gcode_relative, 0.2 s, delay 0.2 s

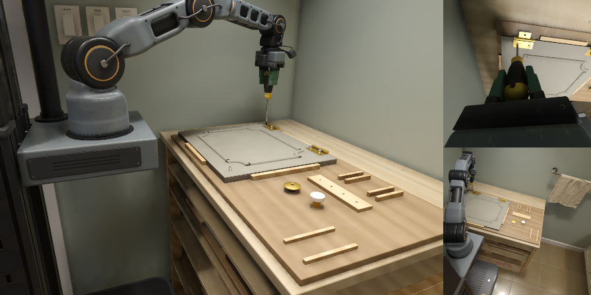R 647 206 202, -1 0 -100, 32 -95 0, 33. Base. Camera 50 -822 362, 35 87 -33, 93 -37 1

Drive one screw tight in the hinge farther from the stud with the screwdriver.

G91 G1 X0.6 Y0.7 Z-0.1 A-0.2 B0.2 C-11.6 S1.2
